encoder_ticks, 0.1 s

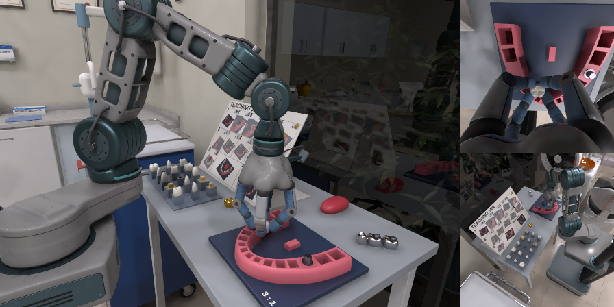R joints -33 76 14 115 -3 53 93, 451 -130 71, 0 4 -100, -69 -73 -3, 22, tips 0 -19 157, 20 0 157, 0 23 157, -21 0 157. Torso joints 591. Base. Camera 142 -542 383, 46 83 -30, 87 -49 0
1669,2917,2202,3357,2017,2650,3101,22,0,-19,157,20,0,157,0,23,157,-21,0,157,591,0,0,2048

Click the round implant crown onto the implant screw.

1745,2889,2267,3253,2017,2687,3055,8,0,-4,150,-1,0,146,0,0,145,1,0,145,591,0,0,2048
